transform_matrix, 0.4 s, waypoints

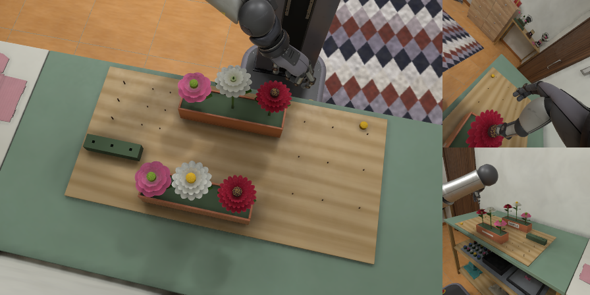R 413 -13 1048, 0 -1 -100, 22 97 -1, 59, tips 13 3 105, 20 75 105, 5 75 105, -9 33 55. Base. Camera 886 -65 1859, -31 -8 -95, -21 98 -1
matrix: -0.975 0.223 -0.001 0.413 0.223 0.975 -0.010 -0.013 -0.002 -0.010 -1.000 1.048; gripper: 0.059; thumb: 0.013 0.003 0.105; index: 0.020 0.075 0.105; middle: 0.005 0.075 0.105; ring: -0.009 0.033 0.055
base: 0.000 0.000 0.000

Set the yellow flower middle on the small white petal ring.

matrix: -1.000 0.019 0.003 0.398 0.019 1.000 -0.004 0.114 -0.003 -0.004 -1.000 0.953; gripper: 0.060
